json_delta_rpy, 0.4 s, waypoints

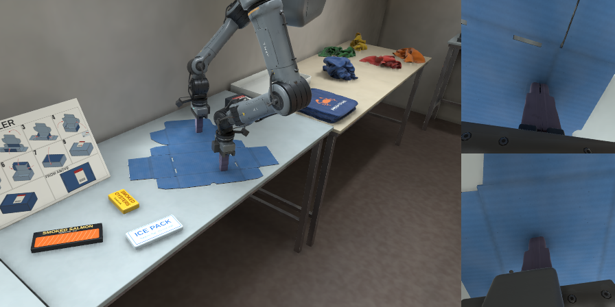R 374 -109 15, 0 0 -100, -72 70 0, 0. L 143 120 15, 0 0 -100, -72 70 0, 0. Base. Camera -369 1272 818, 34 -79 -51, -91 -42 5

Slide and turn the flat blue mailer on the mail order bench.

{"right": {"position": {"x": 8.6, "y": 10.8, "z": -1.0}, "rotation": {"roll": 0.0, "pitch": 0.0, "yaw": 6.3}, "grip": 0.04}, "left": {"position": {"x": -17.2, "y": -17.3, "z": 0.0}, "rotation": {"roll": 0.2, "pitch": -0.1, "yaw": 6.3}, "grip": 0.05}, "base": {"forward": 0.1, "left": 0.2, "turn_left": -0.1}}
